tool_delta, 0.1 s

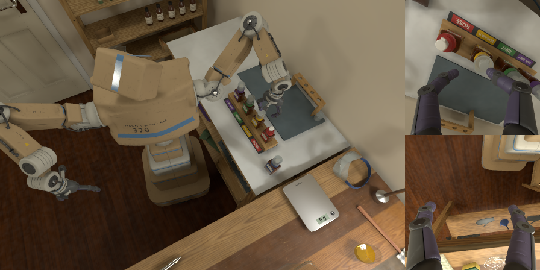R -523 960 190, 0 100 0, 97 0 25, 126, tips 0 -74 146, 0 74 147. L 301 953 580, 0 100 0, -83 0 56, 48, tips 0 33 146, 0 -32 147. Base. Camera 1145, -1 90 43, 100 1 0

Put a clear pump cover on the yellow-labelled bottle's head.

R500500500500500500500 L500492505500500500499t500500500i500499500 B500500500
